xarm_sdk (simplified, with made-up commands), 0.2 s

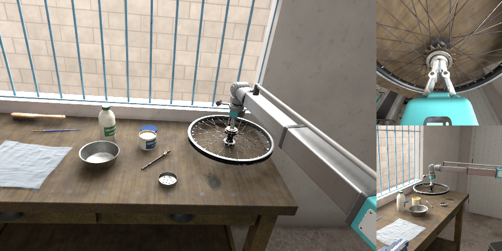R 943 -498 97, 0 1 -100, 26 -96 -1, 0. Camera 360 443 695, 59 -64 -49, -69 -71 9
arm.set_servo_cartesian([943.0, -498.1, 96.9, -179.4, -0.4, 15.2])
arm.set_gripper_position(0)

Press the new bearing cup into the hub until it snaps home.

arm.set_servo_cartesian([944.1, -498.5, 120.8, -179.3, -0.3, 15.2])
